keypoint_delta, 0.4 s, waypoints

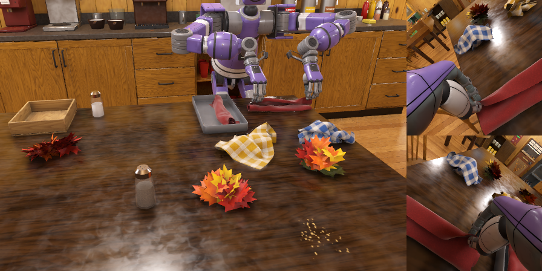R 233 447 1269, 1 100 -3, 23 -3 -97, 0, tips 16 44 122, 20 57 124, 4 59 125, -12 55 122. L 455 451 1307, 0 100 -1, -13 1 99, 0, tips 16 -42 123, 21 -56 125, 4 -54 124, -13 -50 122. Base. Camera 1258, 0 44 90, 100 0 0

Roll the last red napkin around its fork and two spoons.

R501500487499501503499501503t501510496i500492497m500497498r500501500 L502501488500501502500501502t501487494i499511496m500504498r500500500 B500500500
